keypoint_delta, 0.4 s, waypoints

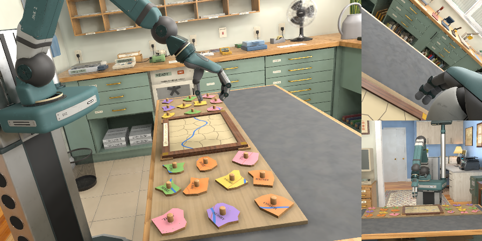R 65 232 830, 0 100 0, 99 0 -17, 49, tips 15 14 125, 24 76 126, 6 79 125. Camera 377, -4 34 94, 99 12 0

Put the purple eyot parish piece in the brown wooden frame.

R465514595526499492470500515t500516500i500486500m500485500
